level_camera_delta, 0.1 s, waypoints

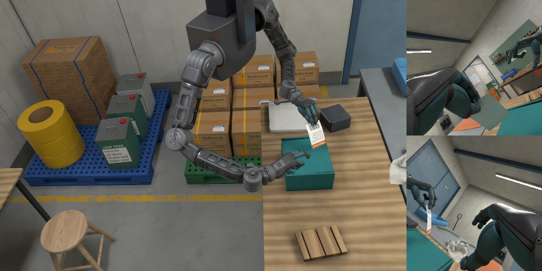R 221 1131 938, 70 64 31, 61 -77 20, 76, tips 15 1 124, 24 92 125, 6 92 125, -10 41 67. L 327 1139 1172, 33 65 -69, -27 76 58, 0, tips 15 -39 124, 23 -52 125, 7 -51 125, -10 -41 59. Base. Camera 2227, -10 69 71, 99 15 0

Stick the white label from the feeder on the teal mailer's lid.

R500500500500500499499t499501500i500500500m500500500r500499500 L493500485500512500501t500497499i500501500m500502498r500501501 B500500500
